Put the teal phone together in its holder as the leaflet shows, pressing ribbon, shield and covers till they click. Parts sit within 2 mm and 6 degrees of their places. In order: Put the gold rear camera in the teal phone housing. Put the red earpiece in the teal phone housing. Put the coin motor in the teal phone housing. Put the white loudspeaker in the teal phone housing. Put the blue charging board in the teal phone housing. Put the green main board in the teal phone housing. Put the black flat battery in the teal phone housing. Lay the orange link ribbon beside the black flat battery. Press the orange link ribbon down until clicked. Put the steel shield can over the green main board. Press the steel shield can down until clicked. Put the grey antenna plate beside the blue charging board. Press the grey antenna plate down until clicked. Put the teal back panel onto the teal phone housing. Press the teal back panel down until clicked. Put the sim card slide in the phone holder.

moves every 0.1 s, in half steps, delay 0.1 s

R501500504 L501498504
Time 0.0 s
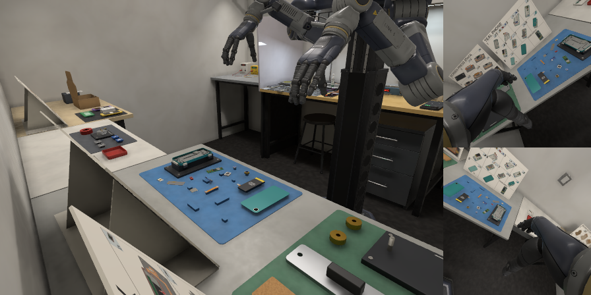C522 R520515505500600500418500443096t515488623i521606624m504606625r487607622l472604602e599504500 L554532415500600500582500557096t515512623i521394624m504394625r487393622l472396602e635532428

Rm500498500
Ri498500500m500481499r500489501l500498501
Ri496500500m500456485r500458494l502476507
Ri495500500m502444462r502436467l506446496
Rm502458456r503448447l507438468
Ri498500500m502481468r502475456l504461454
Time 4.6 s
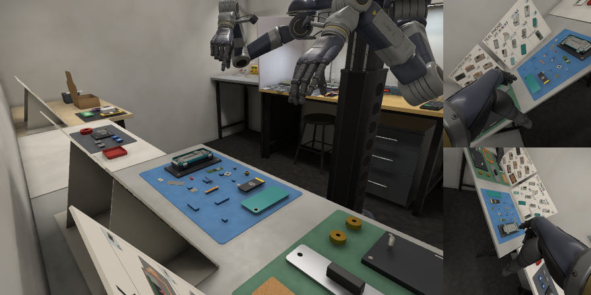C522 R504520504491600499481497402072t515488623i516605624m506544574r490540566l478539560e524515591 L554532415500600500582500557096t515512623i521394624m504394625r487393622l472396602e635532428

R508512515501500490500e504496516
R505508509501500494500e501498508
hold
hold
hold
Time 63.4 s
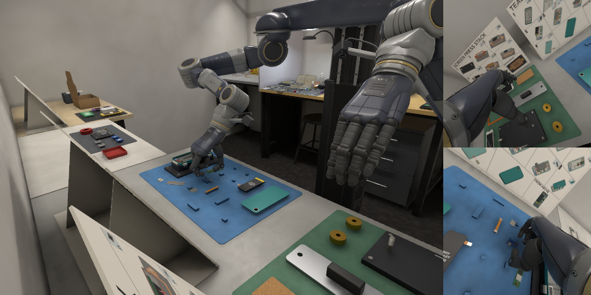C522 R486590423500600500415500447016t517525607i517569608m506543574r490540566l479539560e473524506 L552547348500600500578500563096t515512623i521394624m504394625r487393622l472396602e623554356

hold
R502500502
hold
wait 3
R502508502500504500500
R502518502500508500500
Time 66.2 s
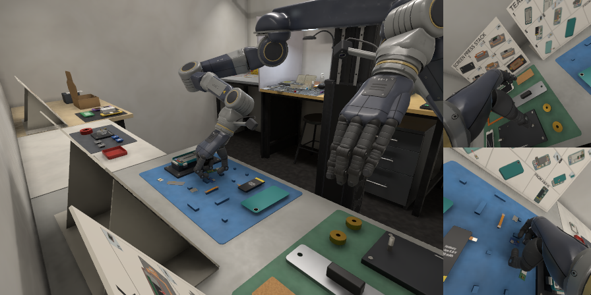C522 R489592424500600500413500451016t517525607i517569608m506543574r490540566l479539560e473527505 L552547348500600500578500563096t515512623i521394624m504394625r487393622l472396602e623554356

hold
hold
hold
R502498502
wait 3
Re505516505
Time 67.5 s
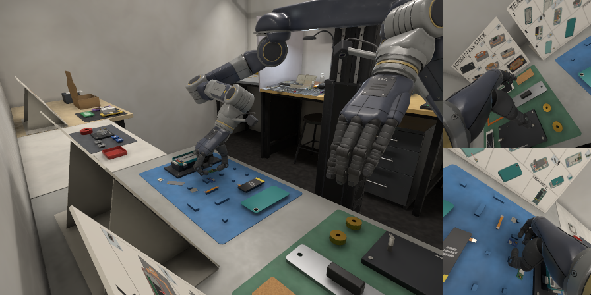C522 R489590425501600500413501451016t517525607i517569608m506543574r490540566l479539560e478540509 L552546348500600500578500563096t515512623i521394624m504394625r487393622l472396602e623554356

Re553576506
Re557570504
Re561566499
Re564562495
Re568560492
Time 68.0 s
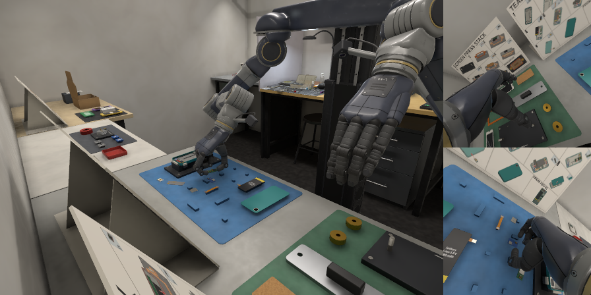C522 R489590424501600500413501451016t517525607i517569608m506543574r490540566l479539560e493560511 L552547348500600500578500563096t515512623i521394624m504394625r487393622l472396602e623554356

Re569554488
Re570548484
Re570542480
Re569538478
Re567532476
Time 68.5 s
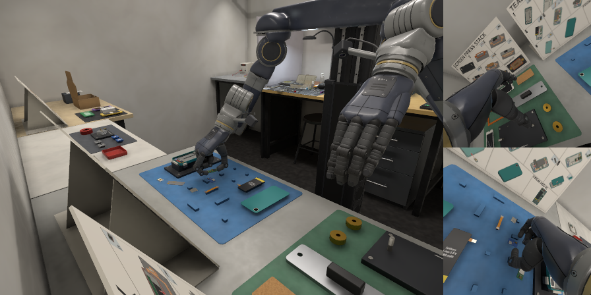C522 R489590424501600500413501451016t517525607i517569608m506543574r490540566l479539560e513575507 L552547348500600500578500563096t515512623i521394624m504394625r487393622l472396602e623554356

Re563526477
R500498502500494502500t499496500i499504500e552518482
R500498502500482502500
R500498500498470500500
R498500500498464500500t500499500i500501500
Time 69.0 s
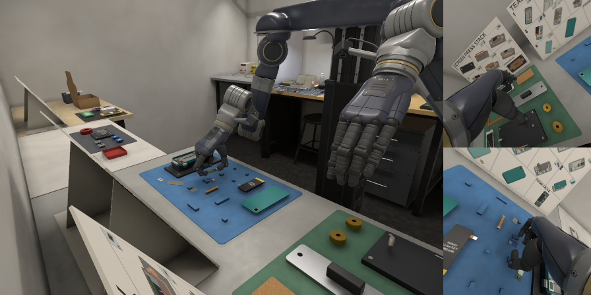C522 R489590424500600501416500446020t516522607i517572608m506543574r490540566l479539560e527581503 L553547348500600500578500563096t515512623i521394624m504394625r487393622l472396602e623554356

R498500500498464500500
R500498500500464500500
R500498500500464500500
R498500502500464500500
R498500502500464500500e476492516
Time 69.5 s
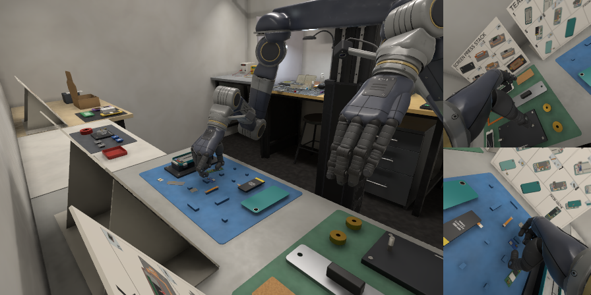C522 R488590424500600500442500418022t516521607i517573608m506543574r490540566l479539560e528580506 L552547348500600500578500563096t515512623i521394624m504394625r487393622l472396602e623554356

R500500500500466500500
R500500500498466500500
R500498500498464500500
R498498502500464500500
R498500500500464500500
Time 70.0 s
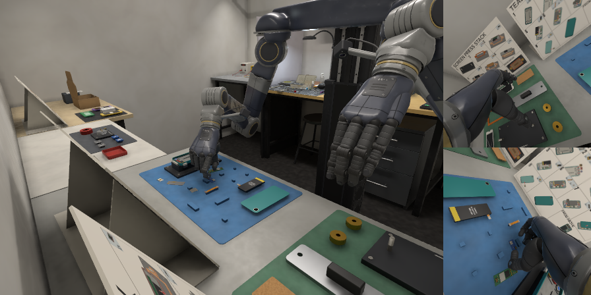C522 R488590424499600500470500405022t516521607i517573608m506543574r490540566l479539560e522578509 L552547348500600500578500563096t515512623i521394624m504394625r487393622l472396602e623554356

R500500500500464498500
R500500500500464498500e459480510
R498500500500466500500
R500500500500466500500
R500500502498464500500
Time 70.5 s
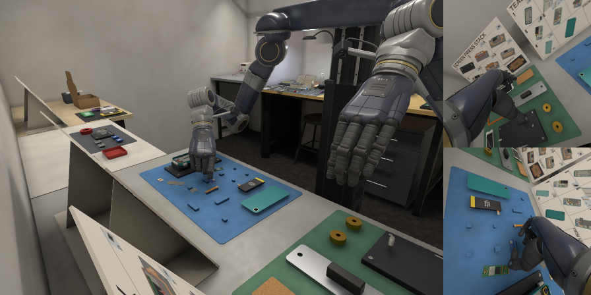C522 R487590423500600500507500400022t516521607i517573608m506543574r490540566l479539560e512573512 L552547348500600500578500563096t515512623i521394624m504394625r487393622l472396602e623554356

R500500502498464500500
R500500500500464500500
R500500500500464500500
R500502502500466500500
R500502502500466500500
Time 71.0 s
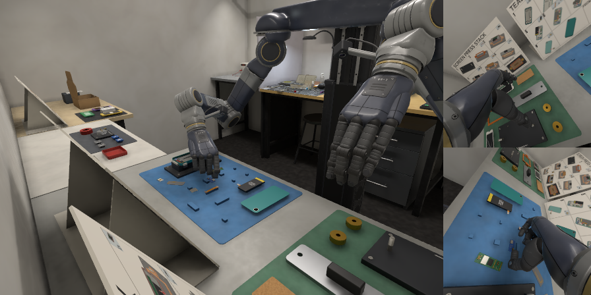C522 R487590423500600500537500407022t516521607i517573608m506543574r490540566l479539560e503568511 L552547348500600500578500563096t515512623i521394624m504394625r487393622l472396602e623554356

R500500502500470500500e471478492
R500500502500484500500
hold
R502498502
hold
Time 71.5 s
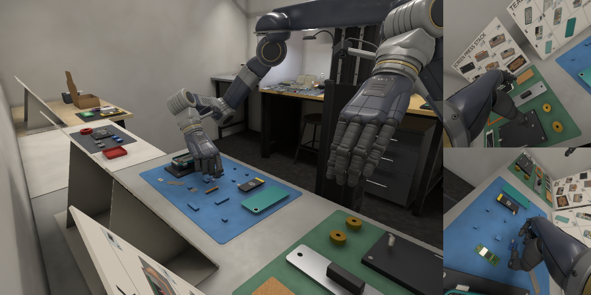C522 R487591423500600500555500417022t516521607i517573608m506543574r490540566l479539560e498565510 L552547348500600500578500563096t515512623i521394624m504394625r487393622l472396602e623554356

hold
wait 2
R502516502
R502530500500498500500
R500526500
R500516502
